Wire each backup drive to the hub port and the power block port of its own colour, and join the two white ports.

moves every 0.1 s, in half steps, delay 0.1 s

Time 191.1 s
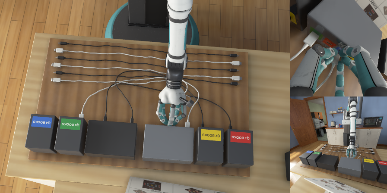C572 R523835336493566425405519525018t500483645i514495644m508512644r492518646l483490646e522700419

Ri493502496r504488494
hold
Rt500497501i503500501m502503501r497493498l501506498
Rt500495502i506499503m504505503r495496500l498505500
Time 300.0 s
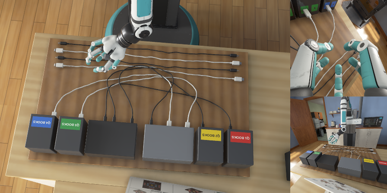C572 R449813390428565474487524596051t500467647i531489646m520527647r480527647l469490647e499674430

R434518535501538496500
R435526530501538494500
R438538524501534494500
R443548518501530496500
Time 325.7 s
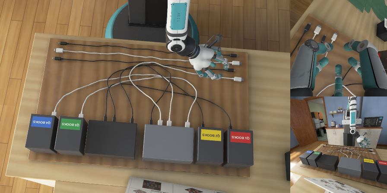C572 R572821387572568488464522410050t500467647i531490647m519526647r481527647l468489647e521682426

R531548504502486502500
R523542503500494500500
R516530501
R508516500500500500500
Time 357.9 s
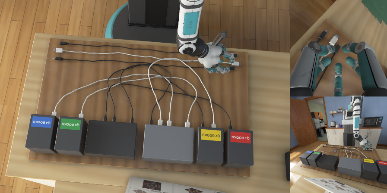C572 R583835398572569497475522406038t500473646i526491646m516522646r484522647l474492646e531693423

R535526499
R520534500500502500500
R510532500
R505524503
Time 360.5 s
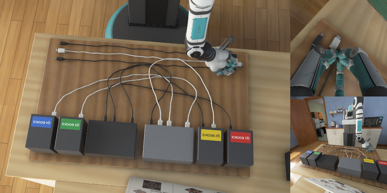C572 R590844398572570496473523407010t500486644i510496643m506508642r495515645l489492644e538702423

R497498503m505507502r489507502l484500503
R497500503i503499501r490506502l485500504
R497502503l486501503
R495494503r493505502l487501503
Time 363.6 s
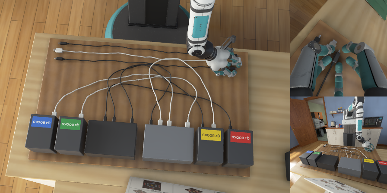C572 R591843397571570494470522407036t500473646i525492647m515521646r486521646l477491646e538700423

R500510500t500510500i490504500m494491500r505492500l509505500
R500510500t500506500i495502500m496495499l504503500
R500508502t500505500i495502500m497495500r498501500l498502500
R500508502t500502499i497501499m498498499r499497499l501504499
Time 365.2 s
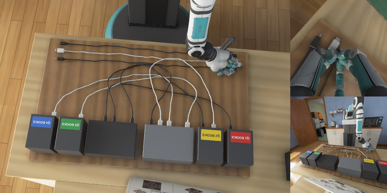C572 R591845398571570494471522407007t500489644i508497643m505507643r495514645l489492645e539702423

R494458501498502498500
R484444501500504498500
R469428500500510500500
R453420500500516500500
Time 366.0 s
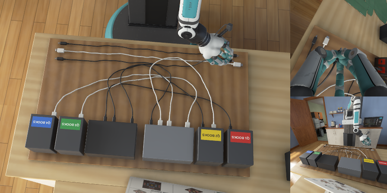C572 R579818397569569480453522414009t500487645i509496644m505508643r494515645l488492645e529676431

R412442500500536500500i501501500l502505499
R405454498500536500500
R399466497500538498500t500505497i493503496m496494496r505488494l510507495
R397474497500538498500t500510494i486505491m492488491r509482489l517510489
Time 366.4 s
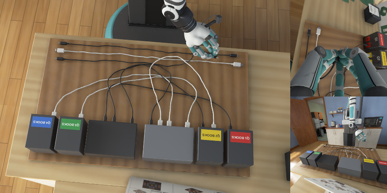C572 R560805396562569462432522430012t500486645i511496645m505509645r492516646l487492646e519662439

R397480496498536500500t500509495i487504492m493489492r508483490l515509490
R395486496498536500500t500501499i498501498m499498498r501492496l505506496
R395492496500538500500t500497501i503500501m501501501r498495499l500505499
R395496496500538500500t500498501
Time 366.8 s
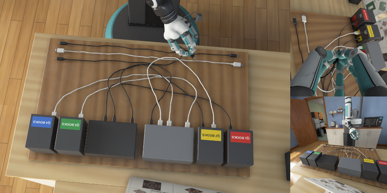C572 R538800394550568446416522451008t500488644i509497643m504507643r494514646l489492645e507657444

R394500494498538500500
R394502494498538500500r500494498
R394506492498538500500t500505497i493503496m496494495r505488493l510507494
R396508490500538500500t500510494i486505491m492488490r509482488l517510489
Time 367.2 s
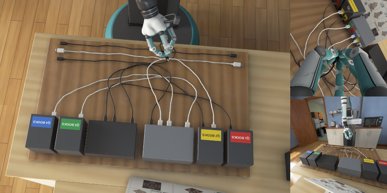C572 R515799393533567434406523476012t500486645i511496644m505509645r492515647l487492646e496656446

R395510486500538500500t500509495i488505492m493490492r508484489l515509490
R396512483498538500500t500501500i498501499m499498499r502492496l505506497
R399518479498538500500t500497502i503500502m501501502r499496499l501505499
R402522472498536502500l501505499
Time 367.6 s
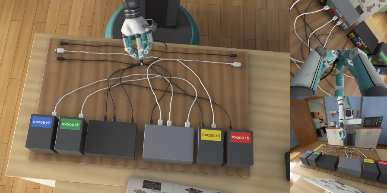C572 R491801390514566427403523503008t500488644i509497643m504507643r494514646l489492645e487659447

R406530463500532502500t500499500
R411536456500526500500
R421544447500518500500m500500499
R432552439t500505497i493503495m496494495r505488493l509507494
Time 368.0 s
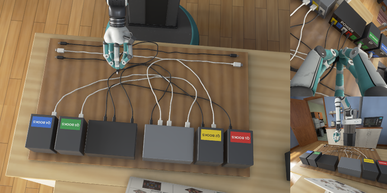C572 R470806382496566425406523525011t500486645i512496645m505509645r493516647l487492646e479665443

R445558432t500510494i485505490m492488490r509482488l517509488
R454562428t500509495i488504492m493490492r508483490l515509490
R462562428t500501500i498501499m499498499r501492496l505506497
R466562429t500497502i503500502m501502502r499496499l501505500
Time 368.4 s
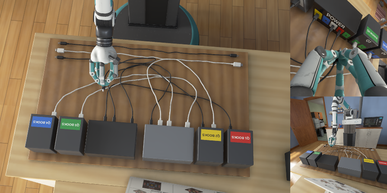C572 R458818367494566425407523528007t500489643i509497643m504507643r494514645l489492645e473679436

R474556436i503500501l501505499
R482548445
R488538455i500501500r500494498
R493532467t500505497i493503496m496494496r505488494l510507494
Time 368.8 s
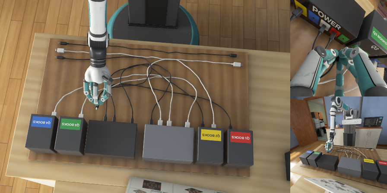C572 R451830353494566425407523528011t500486645i512496644m505509645r493516647l487492646e471693429

R497522476t500510494i485505491m491488491r509482489l517509489
R499514484t500508495i487504492m493490492r508483490l515509490
R501508494t500501500i498501499m499498498r502492496l505506496
Rt500497502i503500502m501502501r499496499l501505499
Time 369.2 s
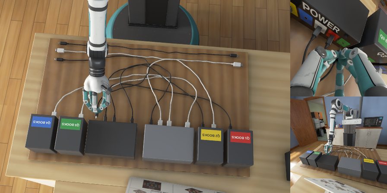C572 R450835347494566425407523528006t500489643i509497643m503507643r494514646l489492646e471700427

Rt500497501i503500501r499495498l501505499
hold
hold
Rt500502499i496502498m498498498r502491496l506506496
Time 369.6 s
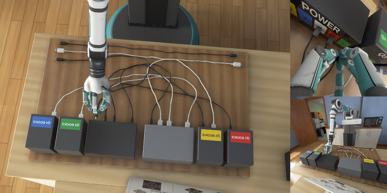C572 R451836347494566425407523528011t500486645i512496645m504508644r493515647l487492646e471700427

Rt500508496i489504493m493491493r507485491l513508491
Rt500511494i484505489m491488490r510481487l518510487
Rt500503499i494502497m497496497r504489494l508507495
Rt500497501i502500501m501502501r499496498l501505499
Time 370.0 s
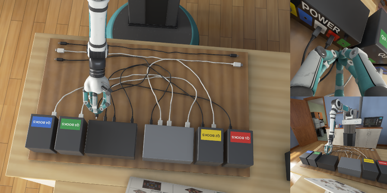C572 R451836347494566425407523528006t500489643i509497643m503507643r494514646l489492645e471700427

hold
Rt500498501i502500501m500501501
hold
Ri500501500r501494498
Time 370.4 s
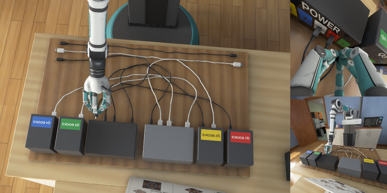C572 R451836347494566425407523528011t500487644i512496644m504508644r492516646l487492646e471700427

Rt500505498i492503496m495495496r505488494l510507494
Rt500510495i485505491m491489491r510482489l517509489
Rt500508495i487504492m492490492r509483490l515509490
Rt500500499i498501499m498498499r502492496l505506497
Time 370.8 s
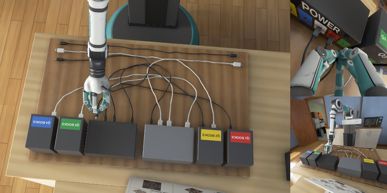C572 R451836347494566425407523528007t500489644i509497644m502507643r493514646l488492646e471700427

Rt500497501i502499501m501502501r499496498l501505499
Ri502499501m500502501l501505499
Ri501500500
Rr501494498
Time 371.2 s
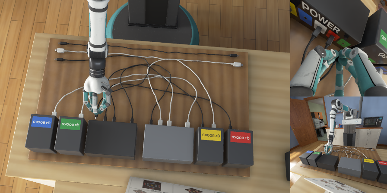C572 R451836347494566425407523528010t500487644i511496645m503508644r492516646l487492646e471700427

hold
R500500500
R500500498504500501500i499500500
R501498494509498502500
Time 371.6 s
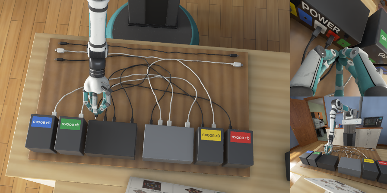C572 R451836347494566425407523528011t500487644i512496644m503508644r492516647l487492646e471700427

R502496491511498504500
R500496492513498503500
R500496492513498503500
R501496494513498503500
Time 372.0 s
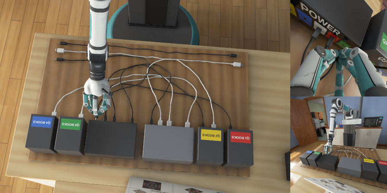C572 R451835345493572431406519529011t500487644i511496645m503508644r492516647l487492646e473698427

R500498492
R500500490
R500502492
R500500492
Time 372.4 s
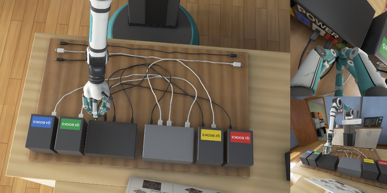C572 R451835343493576435406516529011t500487644i511496645m503508644r492516647l487492646e474697426

R498500492
R499500494
R501500494
R500502492t500505498i492503495m495495496r506488493l510507494
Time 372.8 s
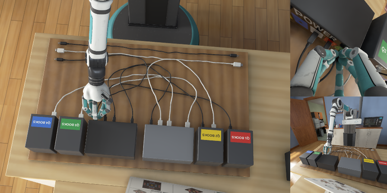C572 R450835341493576435406516529011t500487644i511496645m503508644r492516647l487492646e474698426

R498502492t500510494i485505490m491489491r510482488l517509488
R498500492t500504498i494502496m496495496r506488493l509507494
Rt500498501i503499501m502503502r501494498l501504499
Rt500497502i503499502
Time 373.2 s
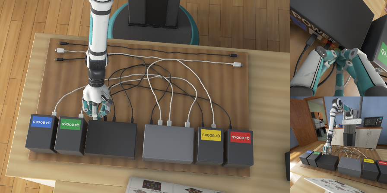C572 R450835340493576435406516529006t500489643i507498643m499505642r493515646l489493645e475699426

Rt500498501i503499502r500494498l501504499
hold
Ri503499501
hold
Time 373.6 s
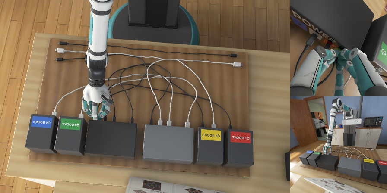C572 R450835340493576435406516529011t500487645i508497643m501508643r492516647l487492646e475699426

Rl503504498
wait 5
Rt500501500
hold
hold
hold
R500500498
R501498504
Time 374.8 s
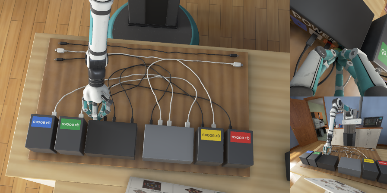C572 R451835340493575435406516529010t500487645i508498643m501508643r491516647l487492646e475699426

R500496510498500500500
R499494516492500502500
R501494524488500501500
R502492526488500501500i499500500r502493497
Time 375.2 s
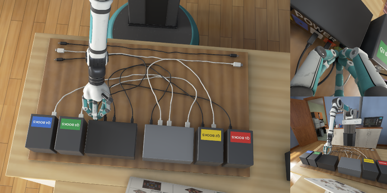C572 R451834342492574433405516528011t500487645i511497644m502508644r491516647l487492646e474698426

R503492522486500501500
R502492518486500501500
R501496512
hold
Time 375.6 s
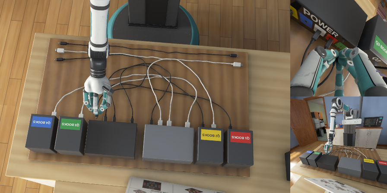C572 R451832346492567426405518527010t500487645i511497645m502508644r491516647l487492646e473696427

hold
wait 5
R498504509
R496508517500502500500
R491512526502510498500
